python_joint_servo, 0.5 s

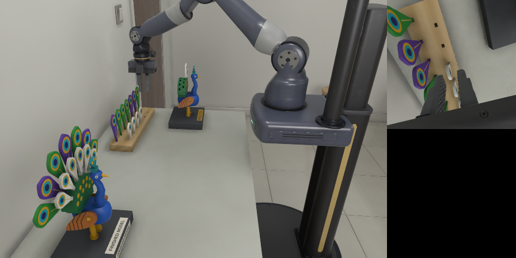R joints 18 61 56 3 64 73, 620 -170 932, -1 6 -100, -100 4 1, 20. Torso joints 576. Base. Camera 296 1065 1392, 8 -88 -46, -100 -9 0
arm.servo_j([0.316, 1.062, 0.978, 0.061, 1.126, 1.267])
arm.gripper.move(0.020)
torso.move(0.576)
base.move(0.000, 0.000, 0.000)

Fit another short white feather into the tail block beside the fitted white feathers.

arm.servo_j([0.267, 1.135, 0.962, -0.004, 1.044, 1.347])
